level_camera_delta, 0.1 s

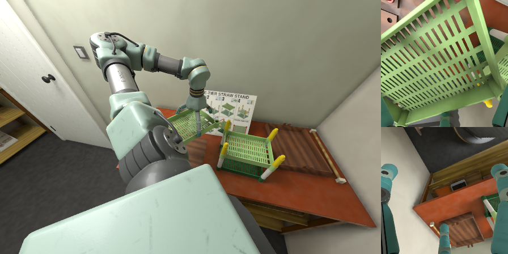R 429 378 -56, 0 100 0, -38 0 92, 142, tips 0 -82 147, 71 41 147, -71 41 147. L 25 430 466, 0 100 0, 81 0 59, 142, tips 0 99 135, 89 -50 133, -89 -50 134. Base. Head 67 46. Camera 699, 0 71 70, 100 0 0

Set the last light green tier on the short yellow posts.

R500500500500500500500 L565486482500521500500t500500500i471502511m529502511 B500500500 E499500
